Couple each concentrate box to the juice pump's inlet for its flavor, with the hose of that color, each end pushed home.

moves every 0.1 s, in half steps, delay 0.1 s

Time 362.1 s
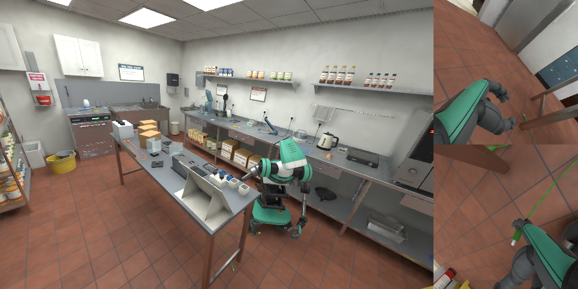C523 R650849539582513445478597490096t515464606i521630607m506630608r486632604l469625583e583746592 L716833521403523490485481597039t515480625i524426625m507426625r490460566l478461559e779765611

R518416478487510474500m483498499 L475468493496498524500
R521418476486510476500r518496499 L467468492496498524500
R523420472486510476500r519496499 L463470492495498526500
R527420473486512480500m482498499 L460468494493498525500
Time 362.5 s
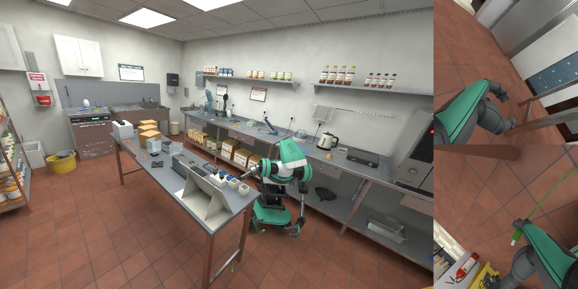C523 R654831535578494438494598483096t515464606i521630607m506630608r486631604l469625583e579740593 L710826520401506488487481597039t515480625i524426625m507426625r490460566l478461559e775767612

R529420469486512482500 L458468494494496523500
R531422471488512483500 L458468494496498524500
R531422469488514483500m481498499r520497499 L459470492496498524500
R531422469490514485500e498494498 L459470492496498524500
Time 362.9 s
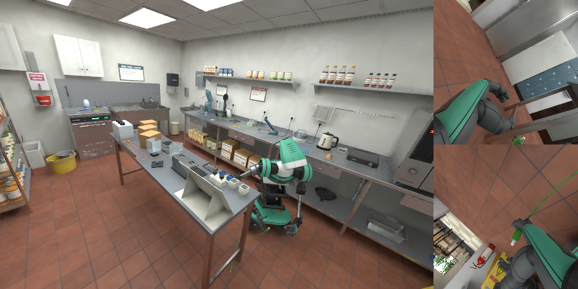C523 R659814528571479433505597474096t515464606i521630607m505630608r486631604l469625583e577738594 L702819518402488487489483598039t515480625i524426625m507426625r490460566l478461559e767769611

R531422469489512487500 L458468494496498524500e469508489
R532422467491510489500m481497499r521496499 L460470494496498522500e473508487
R531428469491510489500 L462474494496498520500
R527436473493510491500m480497499 L466474494496498518500
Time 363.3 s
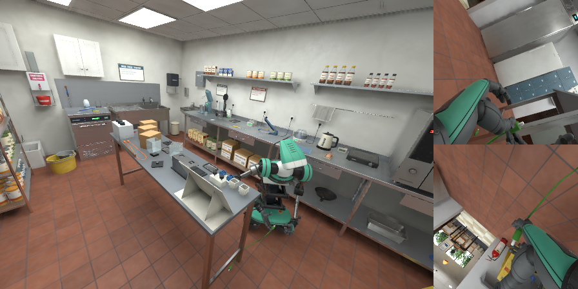C523 R665798521562468429510594468096t515464606i521630607m505630608r486631604l469625583e577737594 L694812517405472486490485598039t515480625i524426625m507426625r490460566l478461559e761771608

R522448480495508493500r522496499 L474480495496498516500
R516462486496506496500 L482486496497498510500
R511474491496502496500 L488492497499500506500
R507486495m479498498r523496499 L494494499500500504500
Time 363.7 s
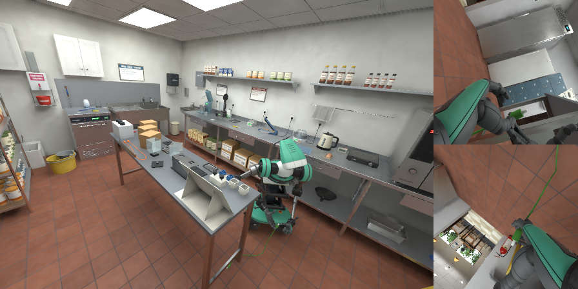C523 R669788517557464426512592464096t515464606i521630607m505630608r486631604l469625583e577738593 L689808516408463485490486598039t515480625i524426625m507426625r490460566l478461559e755772607

hold
hold
Rm478497499
hold
